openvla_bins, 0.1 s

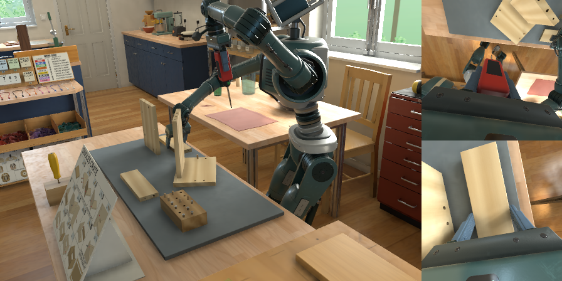R -170 15 1897, -17 70 69, 87 -22 44, 75. L 45 -268 1416, 20 89 40, -37 -31 87, 42. Base. Camera 737, -5 -93 -37

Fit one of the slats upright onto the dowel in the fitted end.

128 124 126 128 128 128 150 128 128 128 128 128 128 74 128 128 128
